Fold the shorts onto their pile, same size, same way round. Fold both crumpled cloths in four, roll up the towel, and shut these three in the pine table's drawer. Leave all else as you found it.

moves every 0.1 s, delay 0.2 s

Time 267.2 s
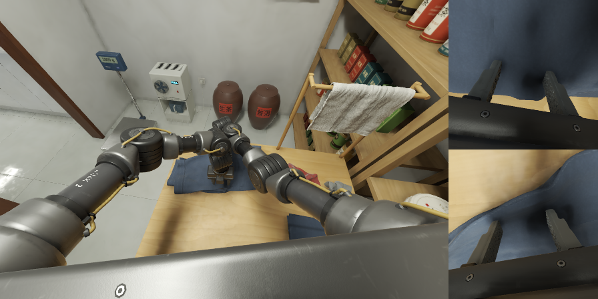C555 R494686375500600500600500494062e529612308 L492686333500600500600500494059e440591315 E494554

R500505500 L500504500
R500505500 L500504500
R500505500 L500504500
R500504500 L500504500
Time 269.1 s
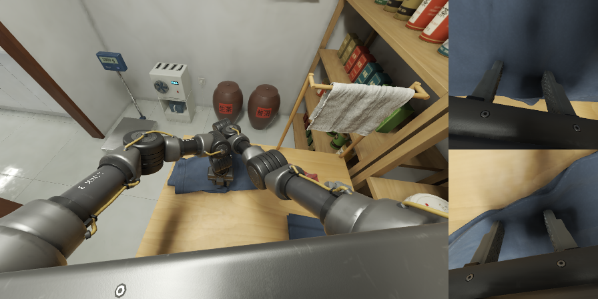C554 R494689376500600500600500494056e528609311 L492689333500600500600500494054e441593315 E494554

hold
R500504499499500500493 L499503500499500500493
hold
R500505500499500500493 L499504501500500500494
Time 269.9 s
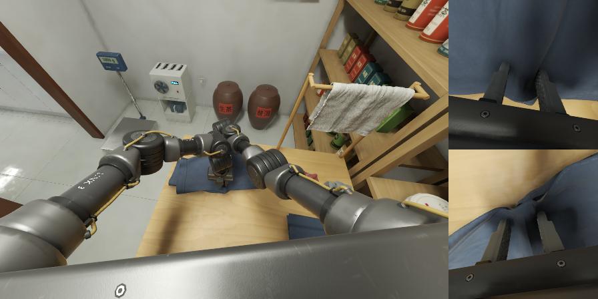C554 R494689376500600500600500494037e527609311 L492689334500600501600500494037e441593315 E494554

hold
R501505500499500500492 L500503500500500500494
hold
R500504500499500500492 L500504500500500500493
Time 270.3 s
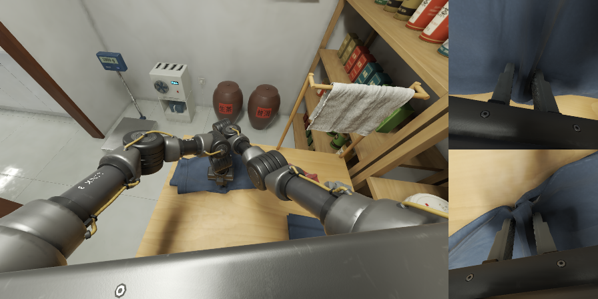C554 R494689376500600501600500494026e528610310 L492689333500600500600500494025e441593315 E494554

R500504499500500500500
R501505499500500500493 L500504500499500500493
R501505499500500500493 L500504500499500500493
R501505500500500500495 L500505500500500500495
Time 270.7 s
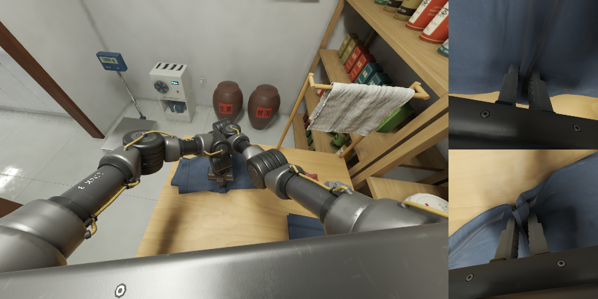C554 R494689376500600500600500494014e528609311 L492689333500600501600500494015e441593315 E494554

R501505500499500500495 L500504500500500500495
L500504500500500500495
hold
hold
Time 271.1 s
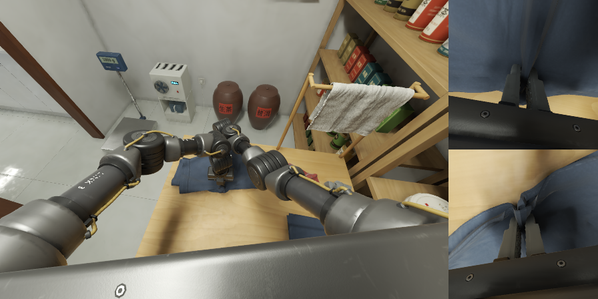C554 R494689376500600500600500494008e528610311 L492689334500600501600500494008e441593315 E494554

R501504499 L500504500
hold
hold
hold
hold
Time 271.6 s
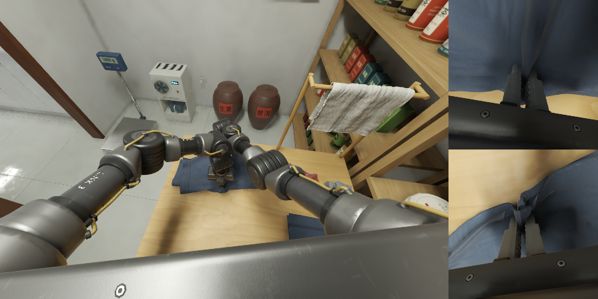C554 R494689375500600500600500494008e528610310 L492688333500600500600501494008e441592315 E494554

R501501500 L500501500
R501497499 L500497501
R501491499 L500490501
R500484499 L500485501
R500480498 L500481501500500499500
R500479498501500499500 L500480500
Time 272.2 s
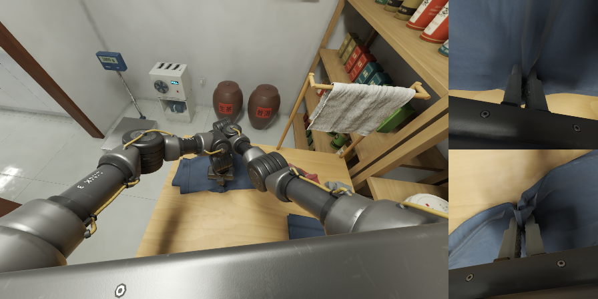C555 R494687375500600499600500494008e529611308 L492687333500600500600500494007e440592315 E494554

R501480498 L499480501
R500481499 L500481501
R500485499 L500485501499500500500
R500489499 L500489500
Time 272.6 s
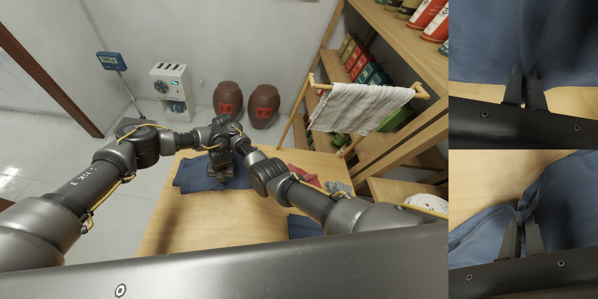C554 R494680374500600500600500494008e530615306 L492679334501600500600499494007e438588317 E494554

R500494499 L500493500
L500497500
hold
hold
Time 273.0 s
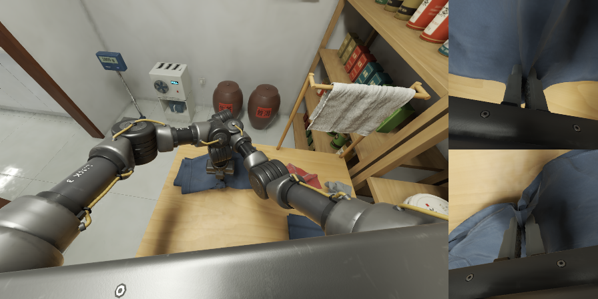C555 R494675374500600500600500494008e530615305 L491675334501600499600499494007e437586318 E494554

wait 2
R500498500 L500499499
R500493500e500492501 L500493500e500491501
R500484500e500483501 L500484500e500482501
R500475500e500476500 L500475500e500474501
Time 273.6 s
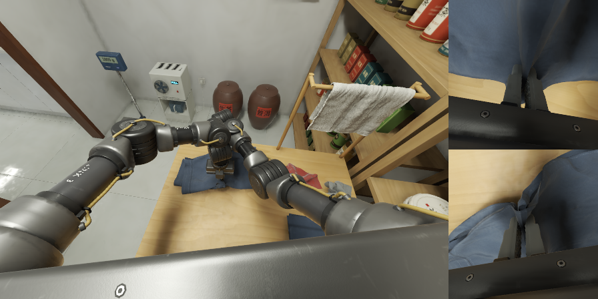C555 R494675374500600500600500494008e530615305 L491675334501600499600499494007e437586318 E494554

R501470499e500475500 L500471499e499473501
R500471499e500475500 L500471499e499473501
R500474499e500475500 L500473500e500475500
R500480500e499475500 L500479500e501477499
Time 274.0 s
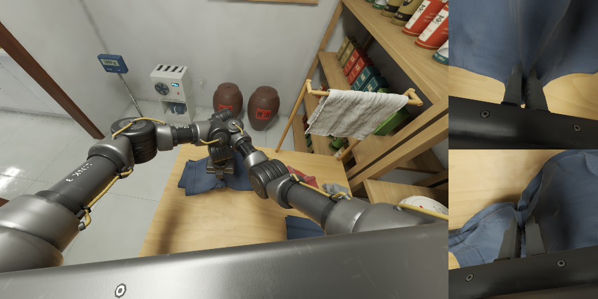C555 R494674374500600500600500494008e530614305 L491674334501600499600499494007e437583318 E494554

R500488500e499481500 L500487500e501484499
Re500490501
hold
L500500500
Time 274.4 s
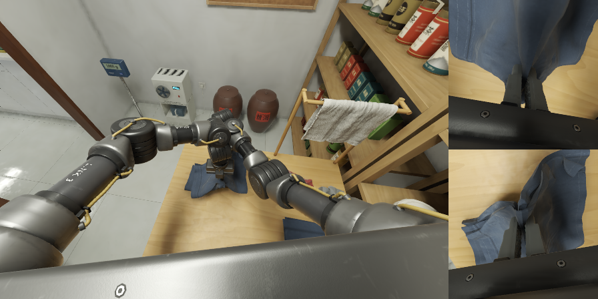C554 R494675374500600500600500494008e529615305 L491675334501600499600499494007e437585318 E494554

hold
hold
R500495499500501500500 L500495500
R500490500 L500490500500500501500
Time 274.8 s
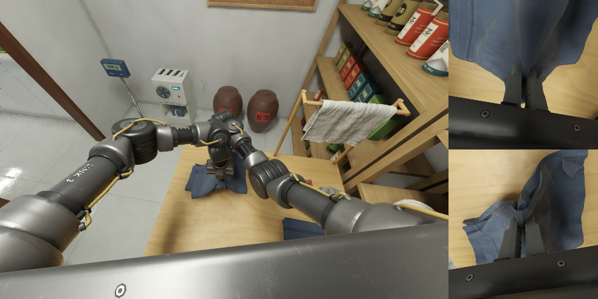C555 R494676374500600500600500494008e530615305 L491675334501600499600499494007e437585318 E494554

R500483500500501501500 L499483500500501502500e502486505
R500478501500501502500 L500478500501501502500e503477508
R500472501500502503500 L499472500501502503500e506465511
R501468501500502504500 L499469500500502504500e507459510
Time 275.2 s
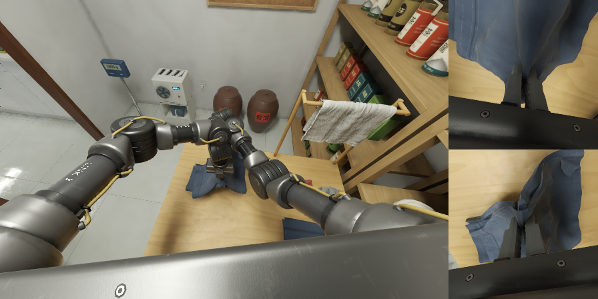C555 R494671374499600500600501493008e530616305 L491671334499600499600501494007e438581319 E494554

R501467501500502504500 L498467501500502504500e510459509
R501469501500502503500 L497469501500502504500e510461507
R500472501500503503500 L497472501501503504500e510465505
R501474501501504504500 L497475502501504505500e509470502
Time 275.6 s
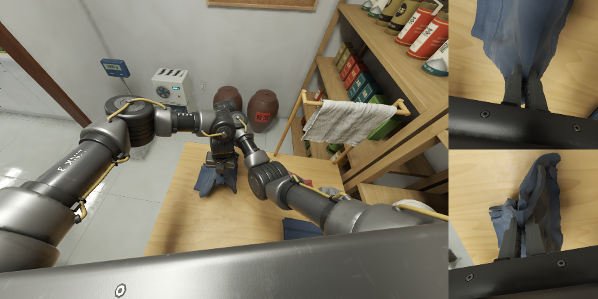C555 R494661374495600500599505491008e529616304 L491661334495600500600505492007e440569322 E494554

R502478501501507505500 L496478503501507505500e510472501
R504480501502510505500 L495480503501509506500e513471500
R504481502502511505500 L494481504502511506500e511474500
R505481502503512506500 L492481505502511506500e508476499
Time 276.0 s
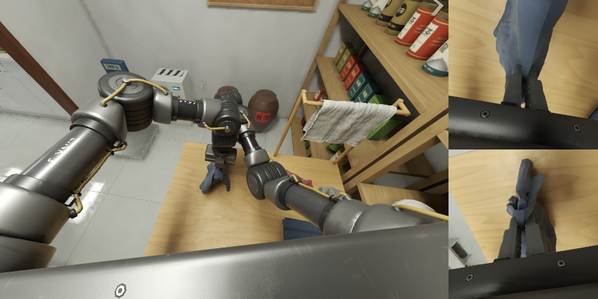C555 R495651375490599501598510486008e528615304 L490652335490599502599510486007e443557324 E494554

R506483502502512506500 L490482506502512506500e508476498
R506484502502512506500 L489483508502512506500e510472497
R507485502502512506500 L489484508502512506500
R507486502503512506500e506505497 L489485508502512506500
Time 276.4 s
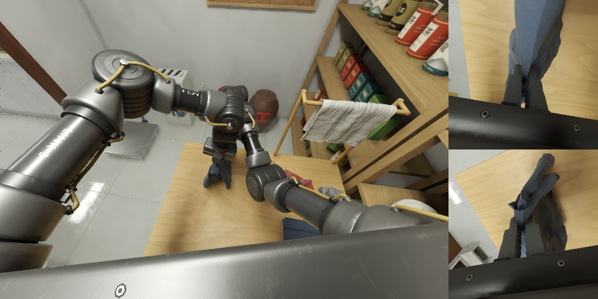C555 R496644376483598506594518472008e527617302 L487645337483598507594518473007e446547323 E494554

R507486501503512506500e508505498 L489486508502511506500
R507487501502511505500 L489487508502511506500
R507488501502511506500 L490488508502511506500
R506489501502512506500 L490489509503512506500
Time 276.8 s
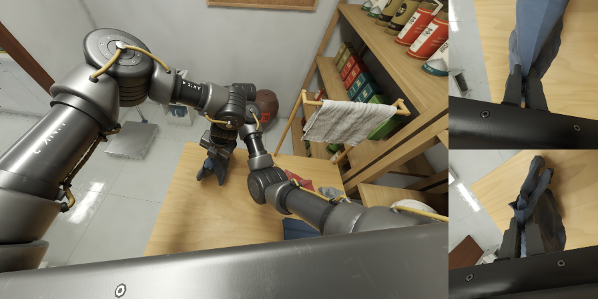C555 R499639377477596513587526458008e529618301 L482639340477597512587526459007e449540322 E494554

R505490501503512505500 L491490509503512506500
R504490500504512504500 L491490509504512505500
R504490501505512504500 L492490509504511505500
R505491500505512504500 L492490511505511504500
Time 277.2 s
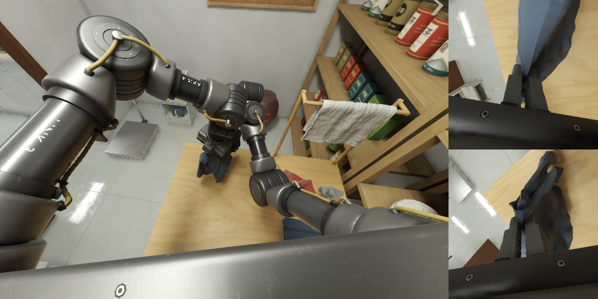C555 R501635377472594519578534447008e530620300 L479635343472594519578534448007e449536322 E494554

R505491500505512504500 L493491511505512504500
R505491500505511504500 L493491511505512504500
R504491500505511504500 L494491511505512504500
R504492500505512504500 L494491511505511504500
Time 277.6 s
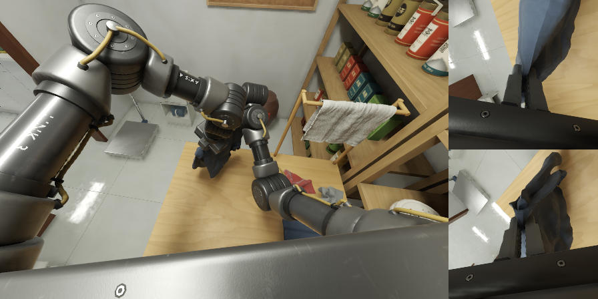C555 R503632377471591529567541438008e533623297 L476632347471591529567541439007e449532321 E494554

R504492500505512504500 L494492511505511504500
R504492500505512504500 L494492512506512504500
R504493499505511504500 L494493512505512504500
R504494499505512504500 L494493513505512504500
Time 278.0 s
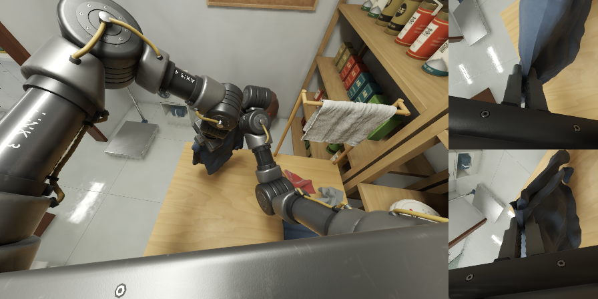C555 R505628377472587540553549431008e537626295 L473629352471587540554549432007e448529321 E494554

R503494498506512505500 L495494513505511504500
R503495499506512504500 L495495513505511504500
R503496498505510504500 L496496511505510504500
R503497499503508503500 L496496510504509503500
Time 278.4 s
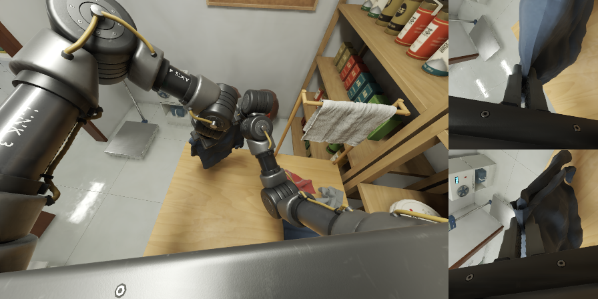C555 R506626377474583549542555428008e541628294 L471626357474583549542556428007e446527321 E494554

R502498499502506503500 L498497507503506502500
R501498499502505502500 L498498505502504502500
L499499502
R501499499501501500500
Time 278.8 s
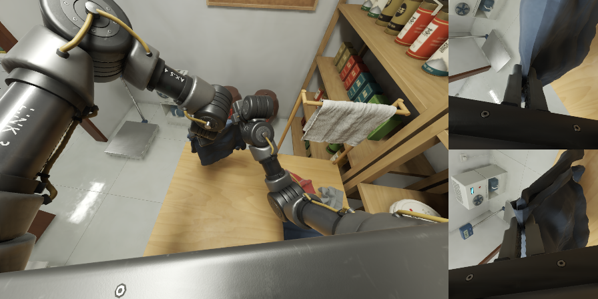C555 R507625377476580556531560426008e546630293 L470625361477579556531561427007e444526321 E494554

hold
hold
hold
hold
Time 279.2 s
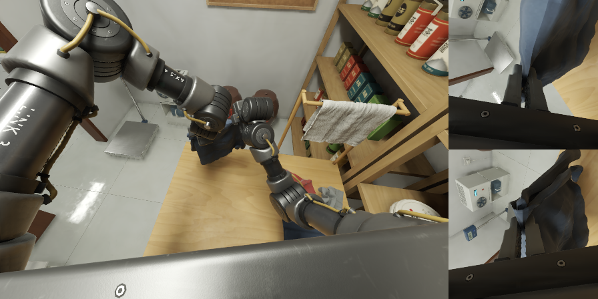C555 R507625377477579557529561427008e548630293 L470625361476579557529562427007e445526321 E494554

L500499500500501500500
L499499499
R500499499
hold
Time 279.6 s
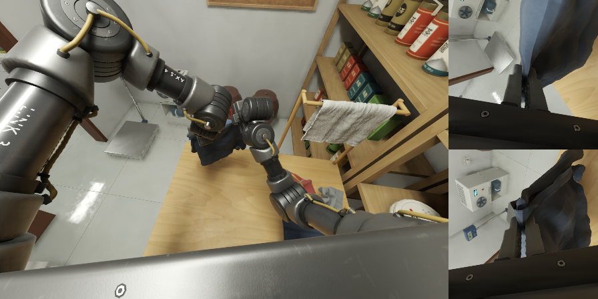C555 R507625377477579557529561427008e548630293 L470625361477579557529562427007e445526321 E494554

hold
R500499500
hold
hold
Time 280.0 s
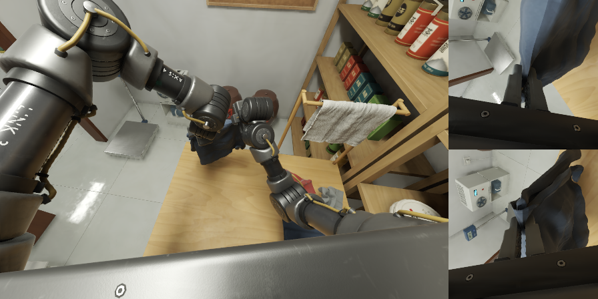C555 R507625376477579557529561427008e548630293 L469625361477579557529561427007e444526321 E494554

hold
hold
B493500500
B479500500
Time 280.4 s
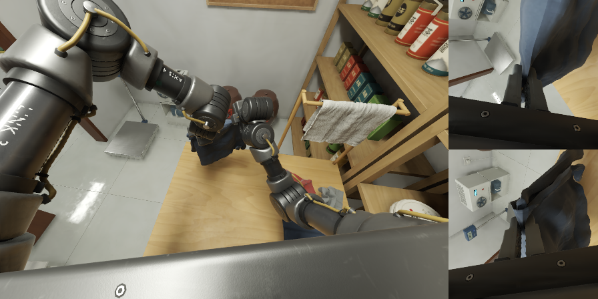C555 R507625376477579557529561427008e548630293 L469625361477579557529561427007e444526321 E494554

B463500500
B450500500
B443500499
B440500499
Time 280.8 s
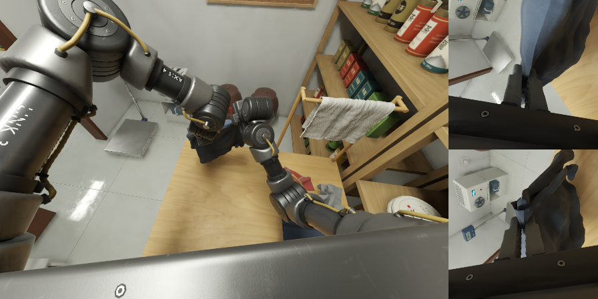C555 R507626375477580556529561426008e548630289 L469626360477579556529561426007e444526317 E494554

L501497496 B442500499
B449500500
B462500500
B478500500
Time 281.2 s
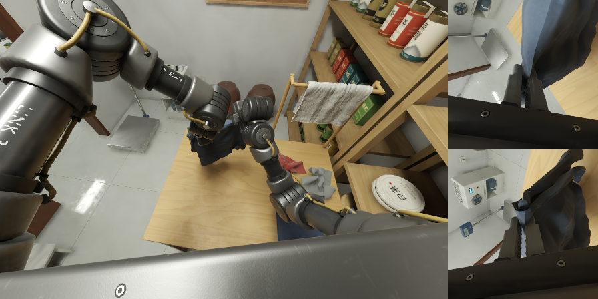C554 R507624377477579557529562427008e547630295 L469624362477578558529562427007e444526323 E494554

B491500497
B494500488
B488500473
R502499499 B480501458
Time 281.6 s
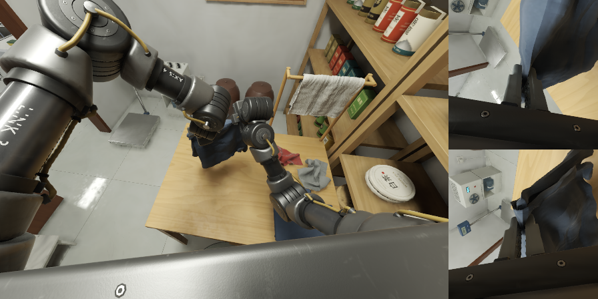C554 R507625377477579557529562427008e548630294 L469625362477579557529562427007e444526322 E494554

L504496495 B473501445
R505496493 L505496494 B467502435
B464502428
R501499499500501500500 B462503423
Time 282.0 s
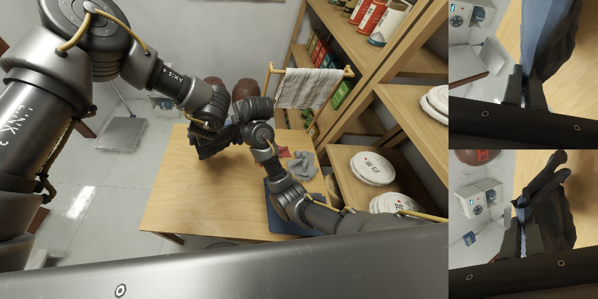C555 R508625376477579557529561426007e549630292 L470626361477579557529561426007e445526319 E494554

B461503422
L499500501 B461503423
B464502429
B468502437
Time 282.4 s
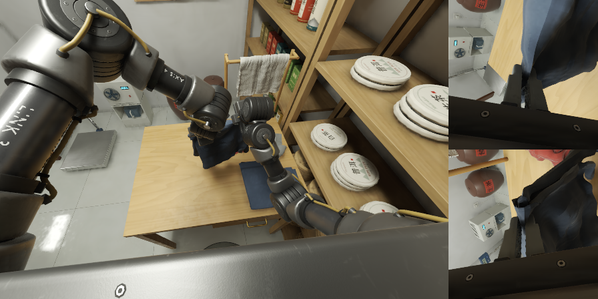C555 R508625376478579557529561426007e548630293 L470625361477579557529561427007e444526320 E494554

L498499499 B473502446
R497501501 B479501458
R496501502 B486501474
L496501502 B493500488
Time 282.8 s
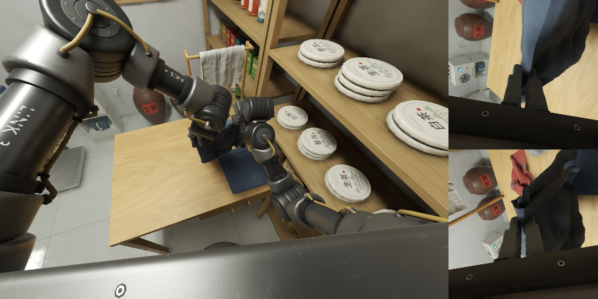C554 R507625377477579557528561426007e547630294 L470625362477579557529562427007e444526322 E494554

R497500502
hold
R499500501500500500500
hold
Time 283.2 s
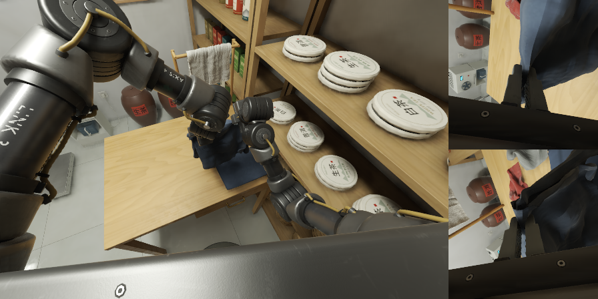C554 R507625377478579557529561426007e548630294 L469625362477579557529562427007e444526321 E494554

hold
hold
hold
hold
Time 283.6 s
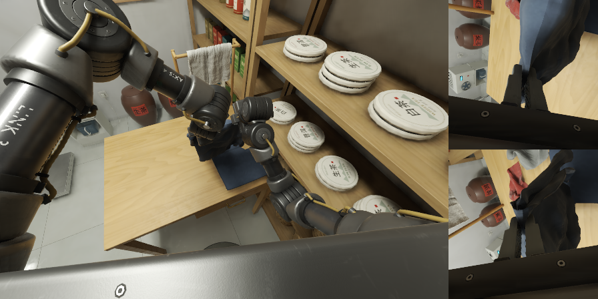C555 R507625376477579557529561426007e548630293 L469625361477579557529562427007e444526321 E494554

hold
hold
hold
hold
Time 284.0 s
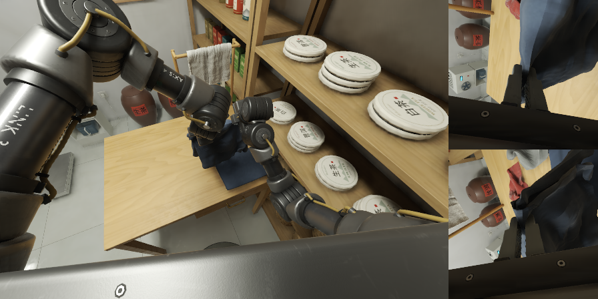C555 R507625376478579557529561426007e548630293 L470625361477579557529561427007e444526321 E494554

hold
hold
hold
hold
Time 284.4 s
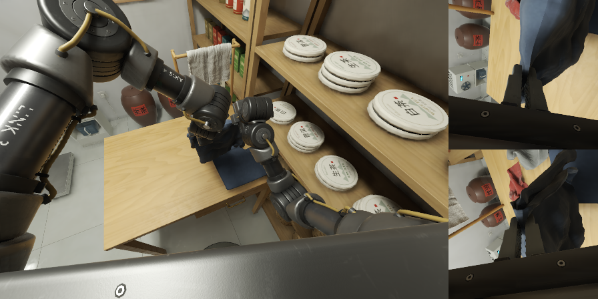C555 R507625376478579557529561426007e548630293 L470625361477579557529562427007e444526321 E494554

hold
hold
hold
hold
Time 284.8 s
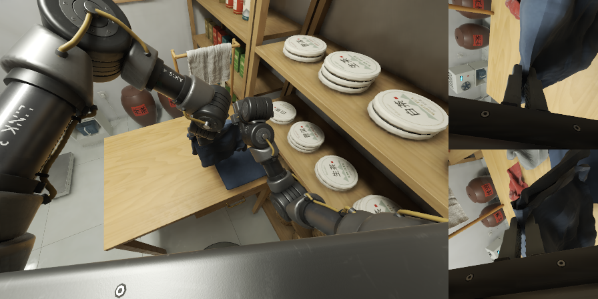C555 R507625376478579557529561426007e548630293 L470625361477579557529561427007e444526321 E494554

hold
Re493502494
Re488503491
Re485503490
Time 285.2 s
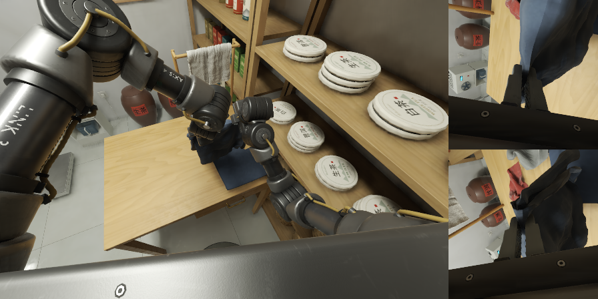C555 R507625376478579557529561426007e548630293 L470625361477579557529562427007e444526321 E494554

Re486502492
Re486501494
Re486500495
R501500503 L501499503
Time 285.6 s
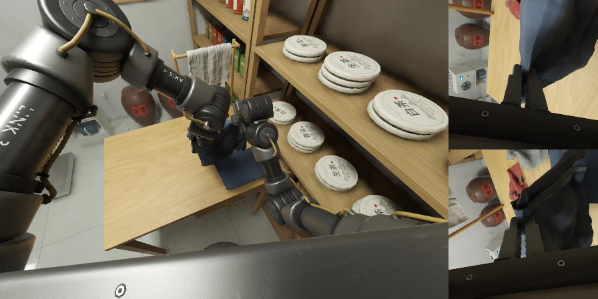C555 R507625376478579557529561426007e543631290 L470625361477579557529562427007e444526321 E494554

R501499508 L501499508
R503499516 L503500516
R504499524 L504500524
R506500531 L506500531e496515504
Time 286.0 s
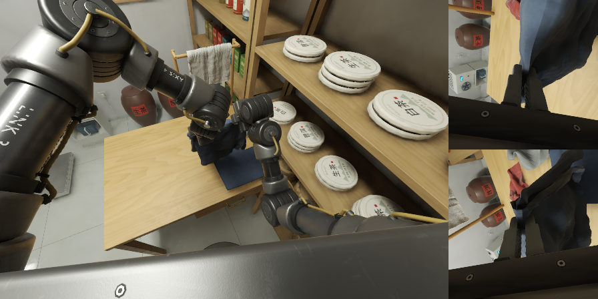C554 R507625378478579557529561426007e539630289 L470625363477579557529562427007e444527321 E494554

R507500537 L507500536e497517504
R508501538 L508501537e500523505
R508500536501500500500 L508500536e502520503
R508501533 L508501532e505522503
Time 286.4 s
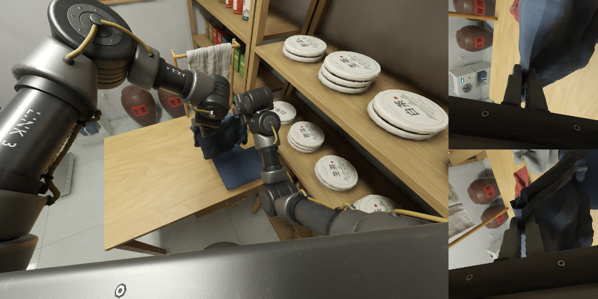C555 R509625388477579557529561426007e538626296 L472625373477579557529561427007e443531322 E494554

R508500530 L507500530501500500500e506521502
R507501527500500500500 L507501526
R507501524 L507501524
R506502521 L507502521e510517499
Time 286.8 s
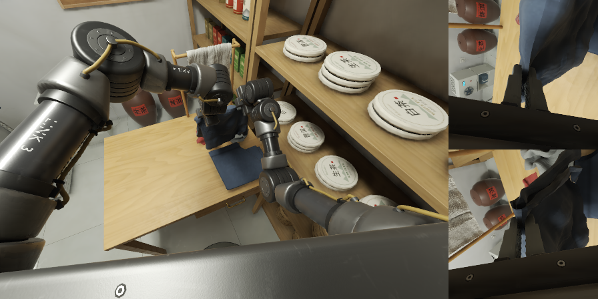C555 R512626402477579557529561427007e538620304 L474626386477579557529561427007e445539323 E494554

R506502518501500500500 L506503518
R505503515 L505503514500499500500
R504503513e506492509 L504502512
R503503509e505494507 L503502510
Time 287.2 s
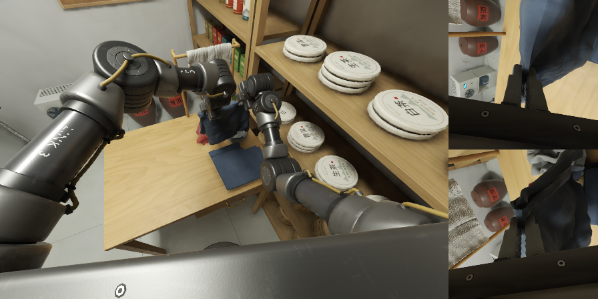C555 R514627410477579557530561427007e539615309 L477627395477579557529561427007e449546323 E494554

R503503506500499501500e504496505 L503504507
R502506503500499501500e501500501 L502506503e501511500
R501508501 L501508500e498511501
R501514497 L500514497
